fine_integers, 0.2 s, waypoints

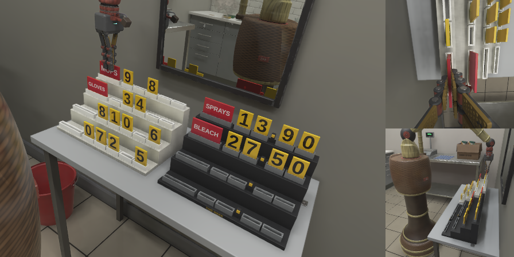R 615 486 960, 0 1 -100, -96 -26 -1, 5. Base. Camera 131 -399 1272, 65 58 -49, 71 -69 13
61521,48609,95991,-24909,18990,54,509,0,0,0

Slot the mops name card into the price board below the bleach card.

61535,48621,96234,-24910,18990,54,0,1,4,0
